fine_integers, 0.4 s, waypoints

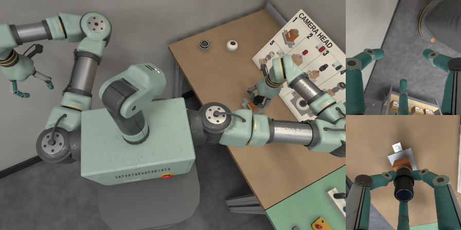R 214 -508 915, 1 0 -100, -54 -84 0, 31, tips 0 -22 145, 20 12 145, -20 12 145. L 322 359 1078, 0 0 -100, -27 -96 -1, 81, tips 0 49 146, 42 -24 146, -42 -24 146. Base. Camera -168 -63 1781, 39 -6 -92, -15 -99 0
21355,-50775,91524,30133,-8802,121,3052,0,-2228,14512,2011,1245,14535,-2037,1241,14544,32170,35945,107813,-31072,4315,-66,8124,0,4889,14621,4205,-2412,14636,-4209,-2409,14636,0,0,0

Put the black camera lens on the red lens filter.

21460,-50881,91270,22113,-22244,67,1650,0,794,12677,-1663,-899,11661,1649,-982,11660,32224,35934,107805,-31068,4315,-67,8176,0,4899,14625,4227,-2443,14625,-4231,-2439,14626,4,-2,11
